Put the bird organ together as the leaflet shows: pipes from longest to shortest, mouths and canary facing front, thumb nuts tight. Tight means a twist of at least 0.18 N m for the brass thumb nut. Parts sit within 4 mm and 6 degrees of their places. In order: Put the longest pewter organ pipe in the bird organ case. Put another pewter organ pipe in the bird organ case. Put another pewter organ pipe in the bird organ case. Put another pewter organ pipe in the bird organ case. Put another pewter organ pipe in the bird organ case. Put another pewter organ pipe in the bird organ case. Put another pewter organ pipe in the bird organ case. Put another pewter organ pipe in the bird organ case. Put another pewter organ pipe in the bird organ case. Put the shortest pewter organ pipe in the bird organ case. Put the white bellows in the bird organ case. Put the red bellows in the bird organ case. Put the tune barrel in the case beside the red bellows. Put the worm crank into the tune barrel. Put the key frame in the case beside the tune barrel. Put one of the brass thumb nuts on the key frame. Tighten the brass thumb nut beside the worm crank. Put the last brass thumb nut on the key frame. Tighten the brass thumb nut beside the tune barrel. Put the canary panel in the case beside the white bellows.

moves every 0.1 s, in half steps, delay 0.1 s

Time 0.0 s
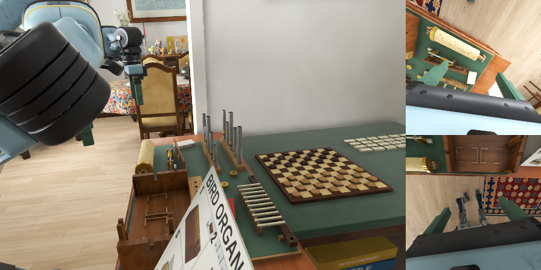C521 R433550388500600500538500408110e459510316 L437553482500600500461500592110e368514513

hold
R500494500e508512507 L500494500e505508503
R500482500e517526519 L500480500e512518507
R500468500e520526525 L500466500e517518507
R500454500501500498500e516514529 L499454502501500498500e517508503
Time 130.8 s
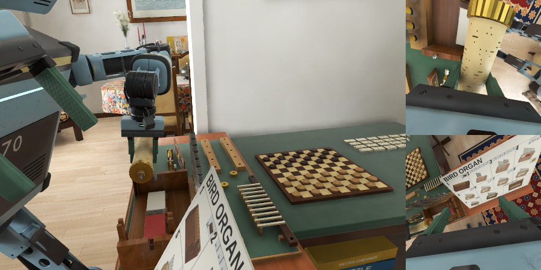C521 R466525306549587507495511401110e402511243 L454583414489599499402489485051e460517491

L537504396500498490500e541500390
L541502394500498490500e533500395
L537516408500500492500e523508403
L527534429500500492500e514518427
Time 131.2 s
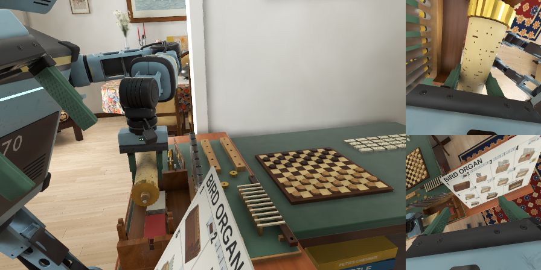C521 R466525306549587507495511401110e402511243 L461583390496600500401496484051e470516467

L520542457498500494500e506522454
L509544484
L504530500
hold
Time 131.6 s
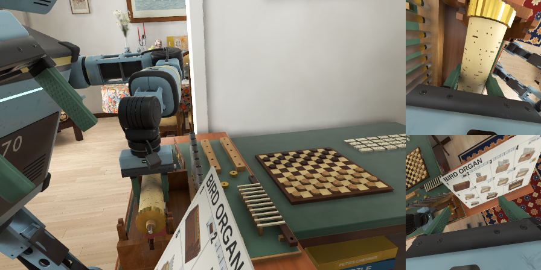C521 R466525306549587507495511401110e402511243 L465592380499600500401499484051e472521455

hold
hold
hold
L500504502
L500508502500502500500
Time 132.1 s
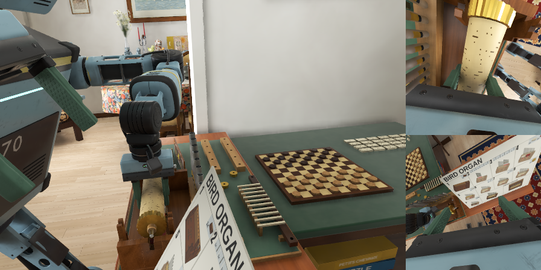C521 R466525306549587507495511401110e402511243 L465593380500600500401500484051e472522456

L500510500500504500500
L500508500
L500510500
L500510500
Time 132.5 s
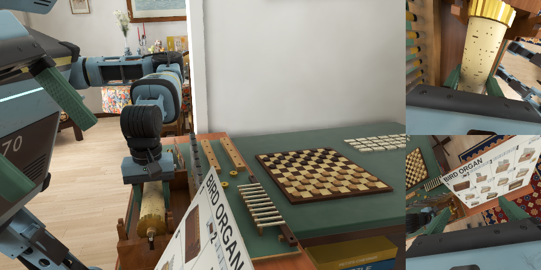C521 R466525306549587507495511401110e402511243 L465596380500600500401500486051e472523456

L500510500
L500508500
L500508500
L500510500
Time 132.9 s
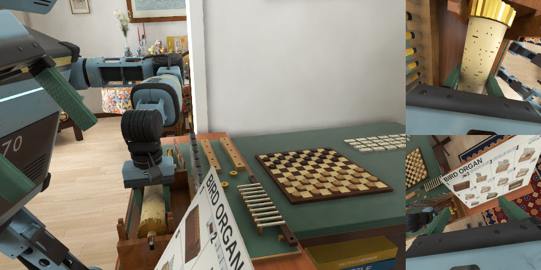C521 R466525306549587507495511401110e402511243 L465598380500600500401500486051e472525455

L500510500
L500508500
L500504500
hold
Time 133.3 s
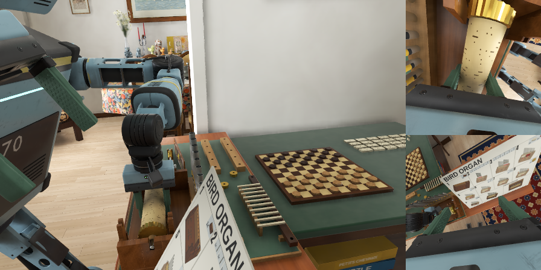C521 R466525306549587507495511401110e402511243 L465601380500600500401500486051e472526455

hold
L500500500500500500519
hold
hold
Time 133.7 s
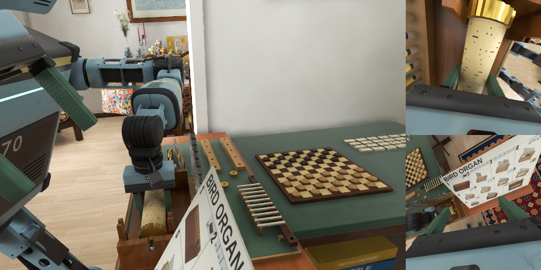C521 R466525306549587507495511401110e402511243 L465601380500600500401500486060e472526455

hold
L500492500
L500474500
L500456500
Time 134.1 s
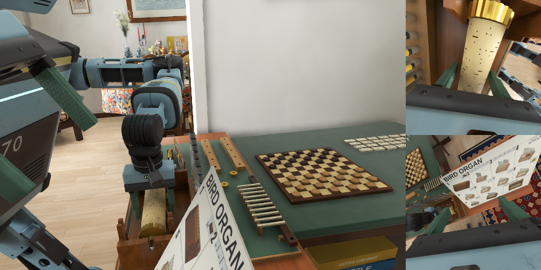C521 R466525306549587507495511401110e402511243 L465600380500600500401500486070e472526455

L502440502
L501438518500500500460
L499452554500500500460e491464556
L498472586500500500460e482474585
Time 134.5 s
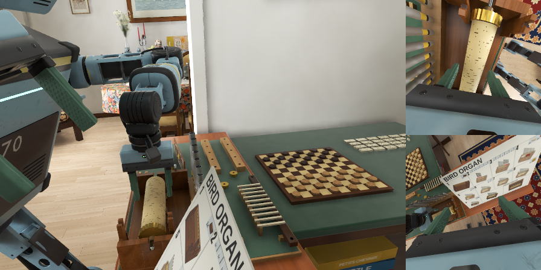C521 R466525306549587507495511401110e402511243 L465587383500600500401500486058e471520458

L497488600500500500471e475488599
L497498604e467494603
L495504606
L497502604
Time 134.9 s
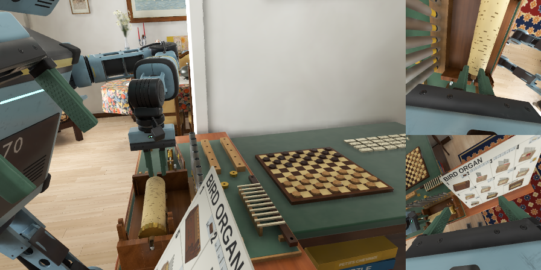C521 R466525306549587507495511401110e403512243 L465585405500600499401500486022e466516479

L493512606
L497516604
L501518604e428504585
L505522602
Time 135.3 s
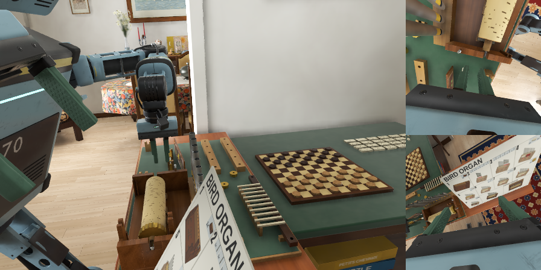C521 R466525306549587507495511401110e403512243 L464588428500600499401500486022e453518501

L509524601502498500500
L508526588
L507522564
L504514536
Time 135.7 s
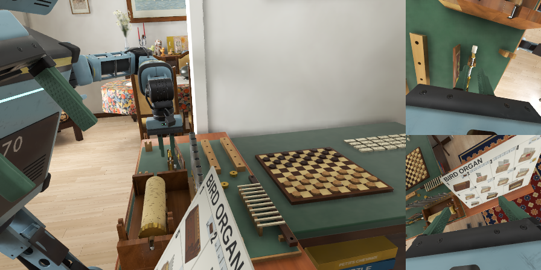C521 R466525307549587507495511401110e402511243 L466593448500600500401500485022e437520517

L501506514
hold
hold
L502510500
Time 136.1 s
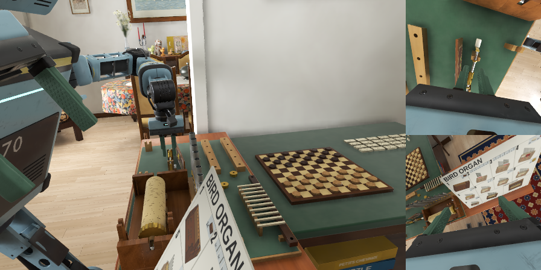C521 R466525306549587507495511401110e402511243 L466594451500600500401500485022e433521519

L502520500
L502526500
L500530500
L500528500
